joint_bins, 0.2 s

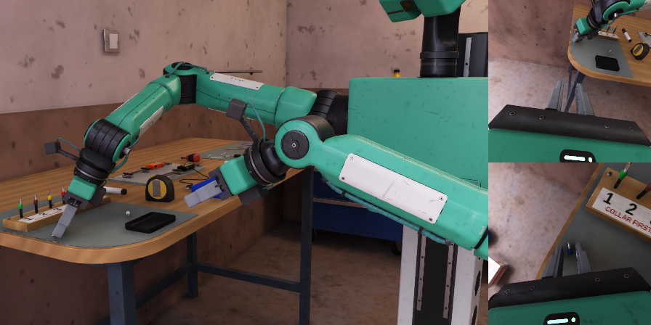R joints -44 108 31 102 -111 62 -105, 594 -585 859, 38 -33 -87, -66 -75 0, 22. L joints 74 9 -68 96 -106 50 1, 560 -230 976, 15 -86 -50, -99 -17 0, 22. Torso joints 503. Camera 1104 266 1179, -79 -59 -19, -60 80 0

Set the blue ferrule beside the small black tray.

127 129 128 128 127 127 129 14 128 128 128 128 128 128 128 50 128
